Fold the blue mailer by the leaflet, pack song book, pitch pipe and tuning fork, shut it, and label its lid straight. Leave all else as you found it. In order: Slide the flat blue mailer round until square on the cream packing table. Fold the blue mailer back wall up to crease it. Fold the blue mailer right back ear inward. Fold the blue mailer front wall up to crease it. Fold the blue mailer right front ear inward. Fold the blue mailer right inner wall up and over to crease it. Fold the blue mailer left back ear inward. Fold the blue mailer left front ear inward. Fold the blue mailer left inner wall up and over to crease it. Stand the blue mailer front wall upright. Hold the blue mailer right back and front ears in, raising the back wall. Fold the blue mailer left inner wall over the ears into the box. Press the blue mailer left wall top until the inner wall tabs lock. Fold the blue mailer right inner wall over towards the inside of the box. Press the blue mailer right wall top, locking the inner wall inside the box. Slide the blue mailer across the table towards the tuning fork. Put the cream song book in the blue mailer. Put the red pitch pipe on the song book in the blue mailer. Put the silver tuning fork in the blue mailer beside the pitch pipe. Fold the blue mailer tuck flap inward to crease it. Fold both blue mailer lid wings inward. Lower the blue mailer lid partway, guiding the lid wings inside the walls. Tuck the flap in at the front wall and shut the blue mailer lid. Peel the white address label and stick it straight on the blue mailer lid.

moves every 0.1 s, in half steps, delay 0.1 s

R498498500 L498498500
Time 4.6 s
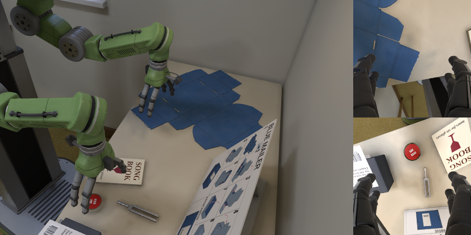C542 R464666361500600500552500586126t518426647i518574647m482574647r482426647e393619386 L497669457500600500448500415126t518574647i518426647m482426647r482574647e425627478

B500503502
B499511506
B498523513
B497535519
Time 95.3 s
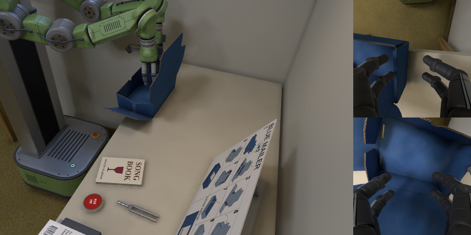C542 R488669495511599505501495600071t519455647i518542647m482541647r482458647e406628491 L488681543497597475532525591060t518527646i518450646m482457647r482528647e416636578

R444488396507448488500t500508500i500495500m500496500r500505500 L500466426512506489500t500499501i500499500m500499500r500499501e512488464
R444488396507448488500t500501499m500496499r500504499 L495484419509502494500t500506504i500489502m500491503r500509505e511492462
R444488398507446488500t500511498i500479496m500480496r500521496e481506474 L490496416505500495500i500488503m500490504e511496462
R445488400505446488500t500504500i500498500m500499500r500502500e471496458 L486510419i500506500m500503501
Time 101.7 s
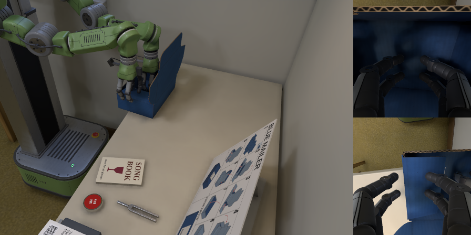C542 R469682481503600500538499593045t519469647i518531646m482531647r482470647e391631488 L489697514505599486539511592027t518521646i518478646m482478646r482522647e421639564

R493546496497498464500t500506500i500496501m500495500r500505500
R490542492498498466500t500506500i500501500m500495500r500505500
R491532490499496469500t500506500m500495500r500505500
R496522491499498478500t500506500m500495500r500505500
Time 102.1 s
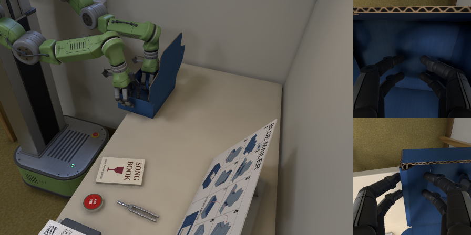C542 R468690481526597498535492593036t519477647i518529647m482525647r482476647e377641489 L489697514505599486539511592027t518521646i518478646m482478646r482522647e421639564

R496516491499498486500t500506500m500501500r500505500
R496512493500498490500t500506500m500501500r500505500
R496510493500498492500t500500499r500505500
R499506494501500494500t500498500i500500501r500505500 Lt499509503
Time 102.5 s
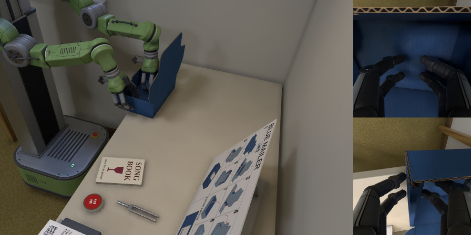C542 R468693480538593499533488594031t519484647i518531646m482525647r482481647e368644489 L489697514505599486539511592027t518521646i518478646m482478646r482522647e421639564

Rr500505500
Rt500499500i500499500r500505500
Rm500499500r500505500
Rt500507497i500488497m500489497r500510496
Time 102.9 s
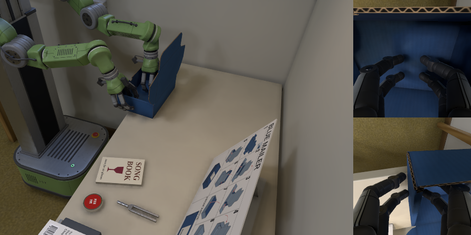C542 R467694479540592499532487594034t519482647i518532647m482526647r482486647e366644490 L489697514505599486539511592027t518521646i518478646m482478646r482522647e421639564

Rt500522491i500468489m500469488r500528484
R502502500t500532482i500452476m500454474r500542468 Lt500509503
Rt500529481i500453473m500454470r500545463
Ri500458475m500457472r500544464
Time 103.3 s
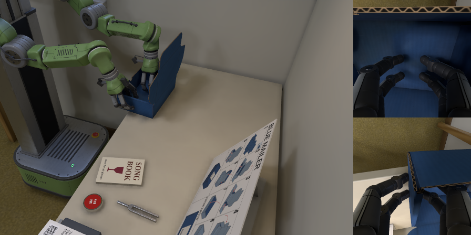C542 R467694479540592499532487594016t519490644i518522645m482519645r482490645e366645490 L489697514505599486539511592027t518521646i518478646m482478646r482522647e421639564

Rt500523484i500471484m500465478r500540468
Lt499507503
hold
L496516501t499510502i500497500m500497500r500503500
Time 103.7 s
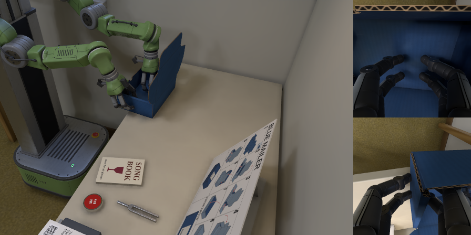C542 R467695478540592498533488594003t519494642i518513642m482513642r482494643e366645489 L489697514505599486539511592028t519522647i518478646m482478646r482522647e421639564

R504496507498500500500 L496510501t499517502i500492500m500491500r500509500
R504496507494502501500 L497500503t499524501i500486500m500486500r500514500
R501498506492504502500 L497482505t499530499i500483500m500483500r500517500
R499498504494504501500 L497462505t499533497i500482500m500482500r500518500
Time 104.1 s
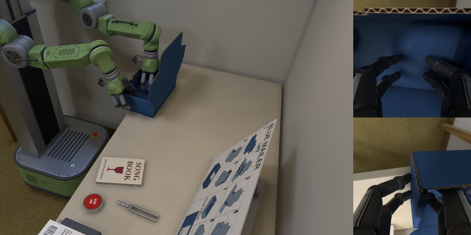C542 R468695479539592496534490594003t519495642i518513642m482513642r482495643e367645490 L489696514505599486539511592053t518537648i518468647m482468647r482532647e421639564

R497498503496502501500 L496436501t500519498i500482500m500482500r500518500
L498424499t501512499i500482500m500482500r500518500
L510422481506500501500t501499501m500488500
L520426462515500503500t501496501
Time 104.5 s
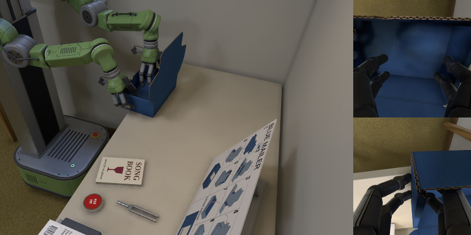C542 R468695479538592493535493593003t519495642i518513642m482513642r482495643e367644490 L489683514506599485539512592102t518564645i518446647m482446647r482554647e420636564

L522434445519500503500t500495501r500502499
L513450437519500503500
L495476429
L478502425t500499500
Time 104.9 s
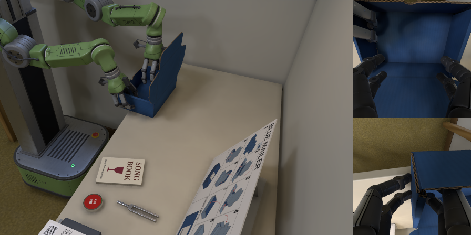C542 R468695479538592493535493593003t519495642i518513642m482513642r482495643e367644490 L492671502503600498539501592101t518559646i518442647m482442647r482558647e429624552

L471522431
L474526443
L484518467
hold
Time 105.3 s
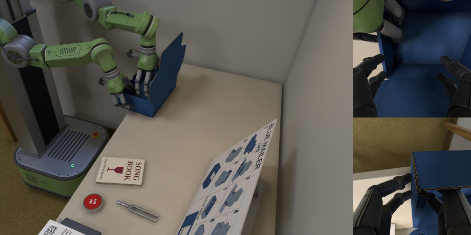C542 R467695479538592493535493593003t519495642i518513642m482513642r482495643e367644490 L487676489503600499539500592100t518558646i518442647m482442647r482558646e430621544

L498500500
hold
hold
Rt499523484i500471484r500540467
L501506504500502500500
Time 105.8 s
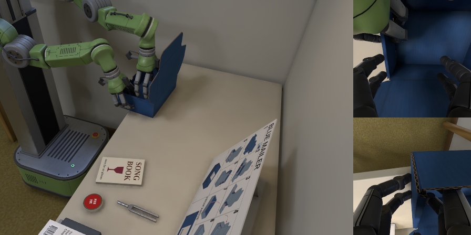C542 R468695479538592493535493593003t519495642i518513642m482513642r482495643e367644490 L487676488504600498539500592100t518558646i518442647m482442647r482558646e429621543

L504516507
L504518509
hold
hold
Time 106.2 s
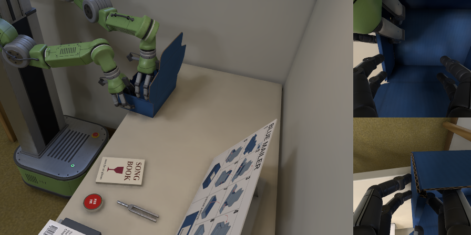C542 R468695479538592493535492593003t518495642i518513642m482513642r482495643e367644490 L487678489503600498539500592100t518558646i518442647m482442647r482558646e430622544

hold
hold
L498504500502500500500
L496510501
L495516505506500499500
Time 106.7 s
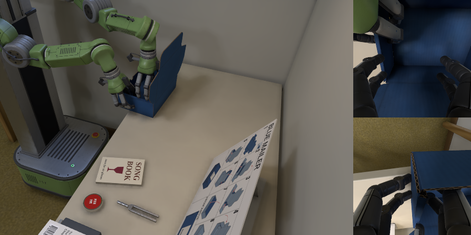C542 R468695479538592493535493593003t518495642i518513642m482513642r482495643e367644490 L487679489504600499539500592100t518558646i518442647m482442647r482558646e430622544

L494522510507500496500
L491530513511500495500i500502501
L489538513514500497500m500501500
L489540513i500505502
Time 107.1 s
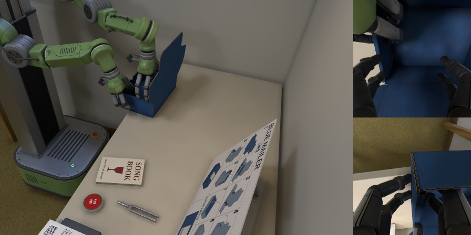C542 R467695479538592493535493593003t518495642i518513642m482513642r482495643e367644490 L488679489505600500539498592103t518558646i518438645m482440646r482558646e430622543

Lm500503500
Li500508503m500504501
Lm500505501
Li500509504m500506501
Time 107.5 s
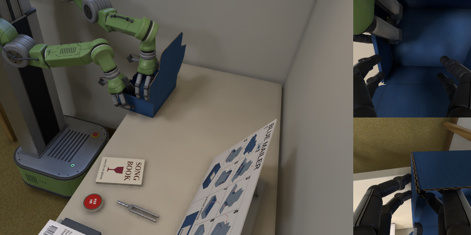C542 R467695479538592493535493593003t518495642i518513642m482513642r482495643e367644490 L488680490504600499539499592104t518558646i518437644m482439646r482558646e430623544

Li500510504
Rt500518488i500478489m500472485r500533476 L488538511i500511505m500507502
Rt500506497i500492498m500490497r500513494 L489544513519502493500i500512505
Rt500499500i500500501m500500501r500500501 L488550517521502493500i500512505m500507502
Rt500499500i500501500m500501500r500499500 Li500513505
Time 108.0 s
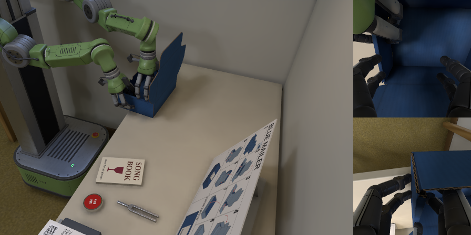C542 R467695479538592493535493593004t518494642i518514642m482514643r482494644e367644490 L487680489504600498539500592104t518558646i518438645m482440646r482558646e430622544

Li500515505m500508501
L485552516i500516505
Rm500499499 Li500517505m500509501
Ri500499499r500502498 Li500518505m500509502
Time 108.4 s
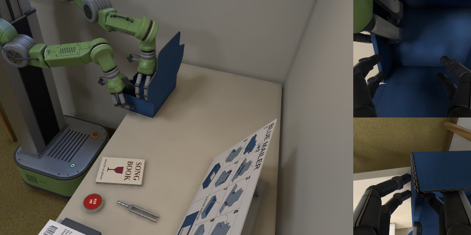C542 R467695479538592493535493593008t518492642i518516643m482515643r482491645e367644490 L488680490505600498539500592105t518558646i518437645m482440646r482558646e430623544

Rr500503498 Li500519505
Ri500498499m500498499 Li500520505m500509502
Rt500502499r500503499 Li500520505
Li500520505
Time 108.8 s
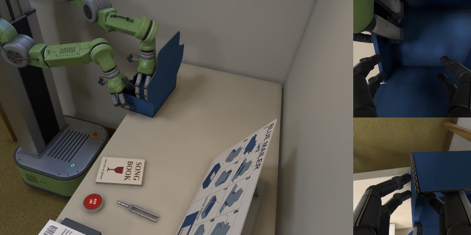C542 R467695479538592493535493593008t518492642i518516642m482515643r482492644e367644490 L487680490505600498539500592104t518558646i518438646m482442647r482558646e430623544

Rt500502498r500504499 Li500521505
L487550515
Rm500497499 L491540513517502496500i500521504
Rt500502499i500497499 L494526508512502497500i500522504
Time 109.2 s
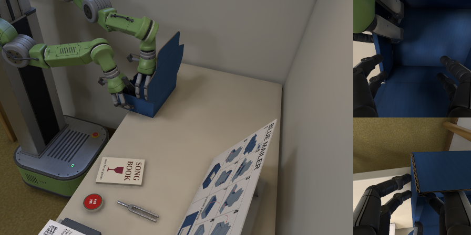C542 R467695479538592493535493593007t518492642i518516642m482515643r482492644e367644490 L487680489504600498539500592102t518558646i518439646m482443647r482558646e430623544

L495512503508502498500m500505500
Rr500504498 L499496502506504499500
L499480504505502497500m500496499
Rt500502500m500496499 L499470506m500494499e497494497
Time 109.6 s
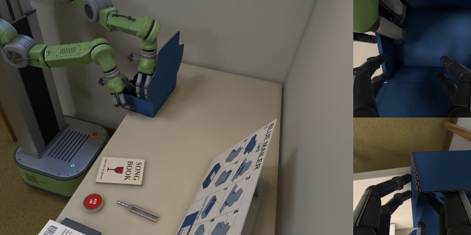C542 R468695479538592493535493593007t518493641i518516642m482516643r482493644e367645490 L487679489502600497539503592089t518558646i518453650m482449648r482558646e430622544

L497472505i500491498m500494499e497496497
Ri500496499 Li500484496e499498496
Rm500495498 Li500484497
hold
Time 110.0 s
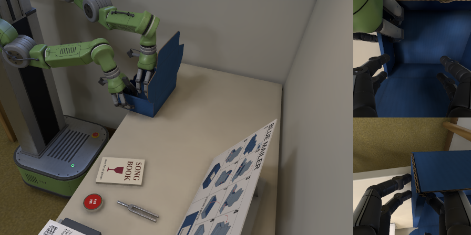C542 R467695479538592493535493593007t518493642i518516643m482515643r482493644e367645490 L487675490504600498539500592093t518558646i518448648m482443647r482558646e430621544

L500502502
Rt500502499i500496499 L500506500t500503500i500496499m500497500r500503500
Rt500503498m500495498 L498512500
L498516500r500502500
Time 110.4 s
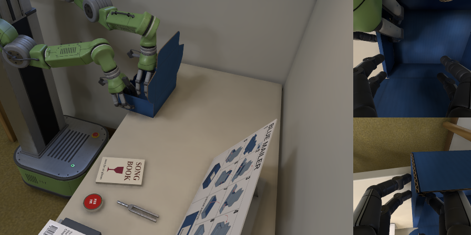C542 R468695479538592493535493593006t518493642i518515643m482515643r482493644e367645490 L488676489504600499539500592102t518559646i518441647m482441647r482559646e430621544

L498516500i500499500
Rm500494498 L499516502
Ri500495498 L497516505502498500500
Rt500503498r500505498 L498516507504498499500
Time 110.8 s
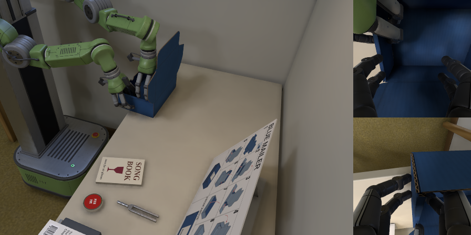C542 R468695479538592493535493593006t518493641i518515643m482515643r482493644e367645490 L488679489504600499539500592105t518561646i518440646m482440647r482560646e430623544

L496518507505500497500
Rt500504498 L494524510509500496500
L492530510
Rm500494498 L492532508510500498500i500504502
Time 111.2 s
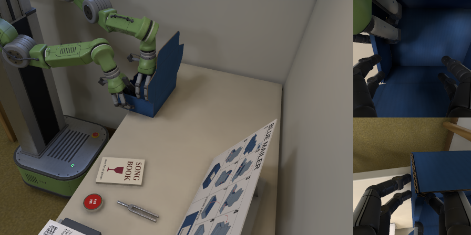C542 R468695479538592493535493593006t518493641i518515642m482515643r482493644e367645490 L488680490505600500539499592108t518561646i518437645m482439646r482560646e430623544

Rt500505498 Li500505503
L492530508512500497500i500507504m500503501
Rr500506497 Li500508504m500504501
Li500510504m500505501
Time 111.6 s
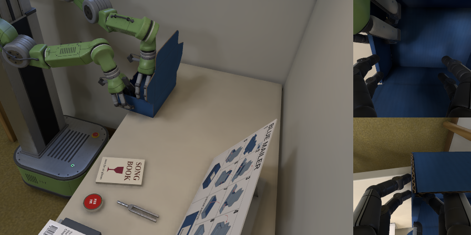C542 R467695479538592493535493593006t518493642i518515642m482514643r482492644e367645490 L488680490504600499539500592111t518561646i518434645m482436646r482560646e430623544

Rt500505497 Li500511504m500506501
Rt500498499i500502500m500501499r500499498 L492530510i500512504m500507501
Rt500490501i500509502m500508501r500489500 L491532515i500513505m500507502
Rt500486503i500513504m500511503r500485501 L492534516515500494500i500514505m500507502
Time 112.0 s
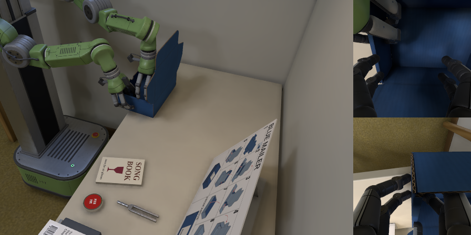C542 R467695479538592493535493593009t518491641i518516642m482515643r482491643e367645490 L488680490504600498539500592110t518561646i518434645m482437646r482560646e430623544

Rt500487504i500512503m500512503r500485502 L492538516517500494500i500516505m500504501
Rt500492503i500506502m500506502r500491502 L489542515519500493500i500520505m500498500
Rt500496502i500501501m500501501r500496502 L489546515i500524505
Ri500498501 L489546515521502495500i500529506m500497499
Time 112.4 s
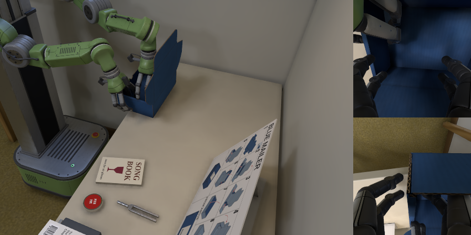C542 R467694479538592493535493593035t518477645i518528646m482526646r482476645e367645490 L488681491505600499538499593120t518561646i518425643m482442647r482560646e430624545

Rt500499501i500497500 Li500535507
Li500541508
L490538517519502493500i500545508
Li500549507
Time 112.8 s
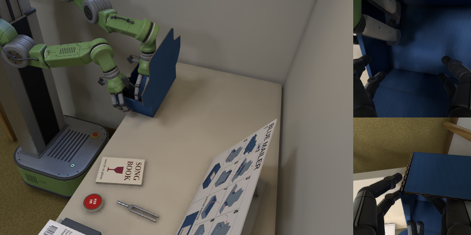C542 R467695479538592493535493593034t518475647i518525646m482525646r482475646e367645490 L488682491504600499538499593124t518561646i518421641m482440646r482560646e430624545

Li500552506
Li500554506
Li500554504
Li500550503
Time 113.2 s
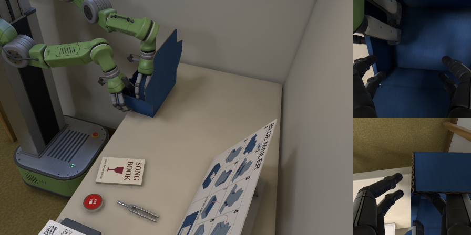C542 R467694479538592493535493593034t518475647i518525646m482525646r482475647e367645490 L488680491504600498538500592109t518561646i518435644m482440646r482560646e430624545

L492548516i500542502
R504502499 Li500540502
R506504499 Li500539503m500497500
R506504499 Li500538503m500496500
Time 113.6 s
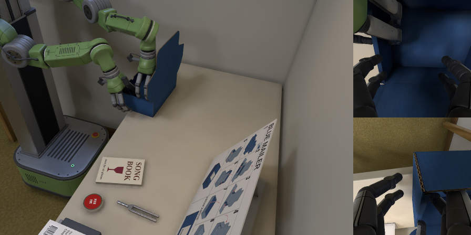C542 R467694479538592493535493593034t518475647i518525646m482525646r482475647e367645490 L487680491504600499538500592106t518561646i518439645m482442647r482560646e430623545

hold
Li500537504m500495500
Li500537504
R504502499t500501500 Li500536504m500495499
Rt500505500i500496500m500496500r500505500 L494542516517502494500m500495499
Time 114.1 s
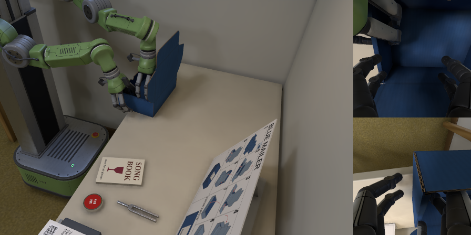C542 R467695479538592493535493593034t518475647i518525646m482525646r482475647e368645490 L487680491504600499538500592107t518561646i518438646m482441647r482560646e430623545

L497530511513502495500m500494498
Ri500496500m500496500 L499516506510502498500m500498499
Rt500503499i500496499m500497499r500504499 L503502503505502497500m500502500
Rt500507498i500490497m500490497r500510497 L503486505505502497500i500529501
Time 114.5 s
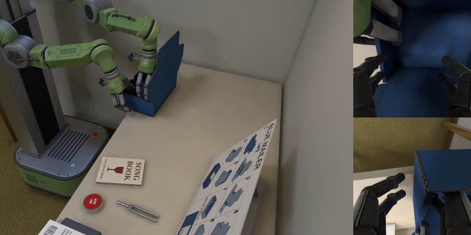C542 R468695478538592493535493593025t518480647i518522646m482522646r482480646e368645490 L488680491502600498539502592087t518561646i518458650m482437646r482560646e430623545

Rt500499500i500499500m500499500r500500501 L503460503i500484499m500503501
Rr500497501 L499460504i500471498
L497480503501500498500i500472497
Rm500502501
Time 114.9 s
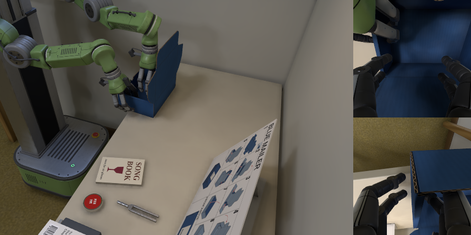C542 R468695479538592493535493593022t518481646i518519646m482519646r482481646e368645490 L489675492503600498539500592095t518561646i518450649m482439647r482560646e430621545

hold
L500500502
hold
hold
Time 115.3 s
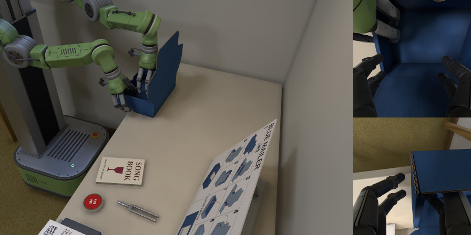C542 R468695478538592493535493593024t518480646i518520646m482520646r482480647e368645490 L489674491503600499539500592104t518561646i518440647m482440647r482560646e430621545

R495496503
hold
R497498503
hold
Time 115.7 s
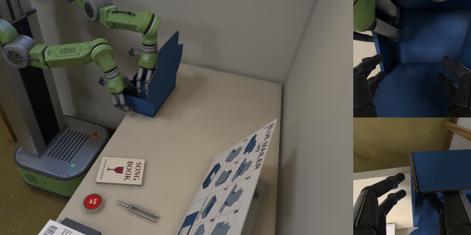C542 R468695479538592493535493593024t518480646i518520646m482520646r482480647e367645490 L489674491504600499539500592104t518561646i518440647m482440647r482560646e430621545

hold
R499500502t500504500i500497500m500496500r500504500 L508484525500498500500t500492500i500504500m500504500r500495500
Ri500496500r500505500 L520472549500496500500t500487500i500510500m500510500r500490500
R499498504500498500500t500504500m500495500r500505500 L526470566t500487500i500512500m500512500r500488500
R499498506t500504500i500496500m500495500r500505500 L520480573500500500500t500493500i500512500m500512500r500488500
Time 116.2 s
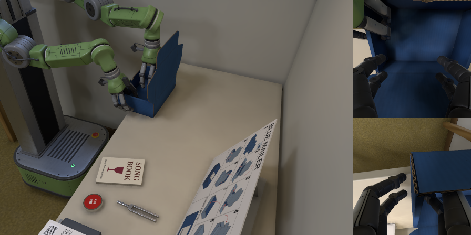C542 R468695479538592493535493593019t518483646i518518646m482518646r482482647e367645490 L491672496504600499538500592093t518553647i518444647m482444647r482556646e431621547

Rt500504500i500496500m500495500r500505500 L502490594502514500500t500497500i500512500m500512500r500488500e484526551
Rt500504500i500496500m500495500r500505500 L482496613501528498500t500498500i500512500m500512500r500488500e462542565
Rt500504500i500496500m500495500r500505500 L471498625501534496500t500495500i500512500m500512500r500488500e450544572
R500498498t500504500i500496500m500501500r500502500 L469498625503536495500t500493500i500512500m500512500r500488500e447536569
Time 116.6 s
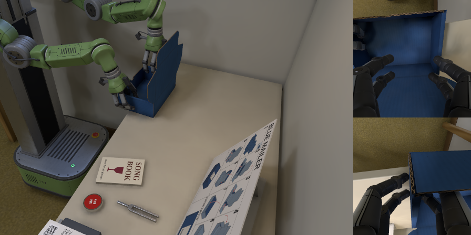C542 R468695479538592494534493594009t518488646i518513646m482513647r482488647e367645490 L492669518505600498549499587068t518545647i518461647m482460647r482539646e427625558

R504500485500498500500t500501500i500499500m500498499r500503499 L469500627503536497500t500491500i500505500m500506500r500495500e448532564
R510500465t500508496i500488494m500485493r500514493 L469500627503536497500t500488500i500505500m500505500r500495500e449528560
R515500443500498500500t500516491i500476487m500473486r500525486 L471500625503536497500t500496500i500502500m500502500r500499500e449520554
R520500429500496500500t500521488i500470482m500467481r500530482 L473500616503534497500t500495499i500512498m500512498r500488498e451510545
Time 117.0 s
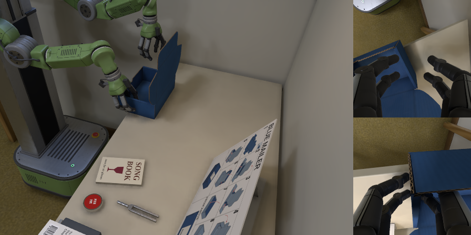C542 R469695475538592494533492594005t518490646i518511646m482512646r482491646e369645489 L486668544508600497569497572048t518533647i518469647m482469647r482531647e416633572

R523498424500496500500i500472484r500529483 L481500575504522499500t500498500i500502500m500502500r500498500
R522498423498496500500 L491500531t500495500
R522498423498496500500 Lt500495499i500505499m500505499r500495499
R522498423500496500500i500472484 Lt500498500i500498500m500499500r500502500
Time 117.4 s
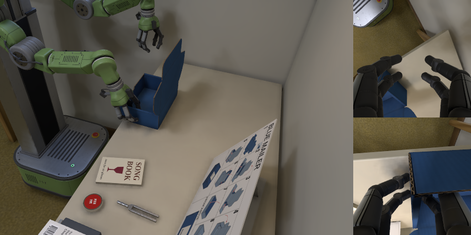C542 R474695459537593495530493595003t518491645i518510645m482511646r482492645e376644486 L484668557509600497578495562040t518529646i518473646m482473647r482527646e409634579

R522498423500496498500 L498500499
R519498427500496498500 Lr500504501
R516498438
R511498454
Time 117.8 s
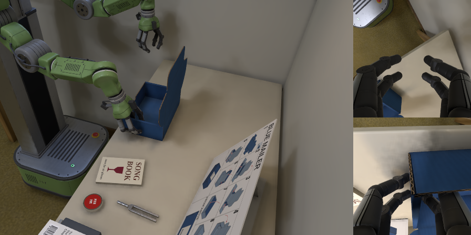C542 R478695443538592497526492596003t518491645i518510645m482511646r482492645e384642479 L484669557508600498578495562040t518528646i518472646m482473646r482528646e409634579

R506498474498500500500 Lm500499500
hold
hold
hold
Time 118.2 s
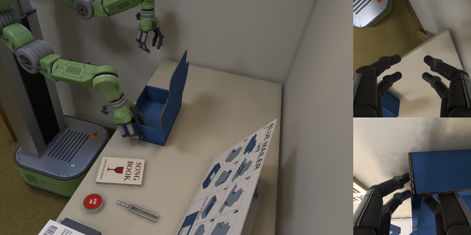C542 R479695438538593497526493596003t518491645i518510645m482511646r482492645e387641476 L484669557508600498578495562040t518528646i518472646m482472646r482528647e409634579

hold
Rt500515493i500478489m500475488r500522489
Rt500505498i500492497m500491497r500508497
Rt500499500i500501500m500501500r500499500
Rt500499500i500501500
Rt500499499i500501499m500501499r500499499
Rt500498499i500502499m500502499r500499499
